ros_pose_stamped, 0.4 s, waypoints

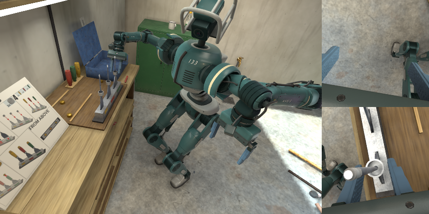R 363 -337 928, 32 37 -87, 77 -64 0, 39. L 310 471 1043, 0 0 -100, 0 -100 0, 110. Base. Camera 755 639 1481, -50 -61 -61, -82 55 13
right_pose: {position: {x: 0.3627, y: -0.3366, z: 0.9282}, orientation: {x: -0.877, y: -0.410, z: -0.229, w: 0.106}}
right_gripper: {position: 0.0386}
left_pose: {position: {x: 0.3101, y: 0.4707, z: 1.0435}, orientation: {x: 1.000, y: 0.000, z: 0.000, w: 0.000}}
left_gripper: {position: 0.1100}
base: {forward: 0.0000, left: 0.0000, turn_left: 0.000}

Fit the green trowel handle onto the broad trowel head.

right_pose: {position: {x: 0.3679, y: -0.3421, z: 1.0399}, orientation: {x: -0.882, y: -0.394, z: -0.237, w: 0.102}}
base: {forward: -0.0001, left: 0.0000, turn_left: 0.000}
